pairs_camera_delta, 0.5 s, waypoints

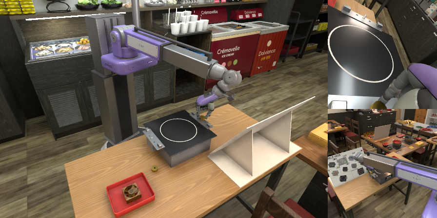R 190 38 967, 0 84 54, -100 -3 5, 4, tips 14 31 122, 15 67 122, 7 33 70, -8 29 64, -17 31 56. Base. Camera 668, 0 -84 -54

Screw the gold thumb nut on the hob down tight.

position x=-1 y=+0 z=-1 rotation rx=+0.1 ry=-21.2 rz=-13.6 grip=+3 thumb thumb_x=+0 thumb_y=-1 thumb_z=+0 index index_x=+0 index_y=+2 index_z=+0 middle middle_x=+0 middle_y=+0 middle_z=+0 ring ring_x=+0 ring_y=+0 ring_z=+0 little little_x=+0 little_y=+0 little_z=+1 | base forward=+0 left=+0 turn_left=+0.0
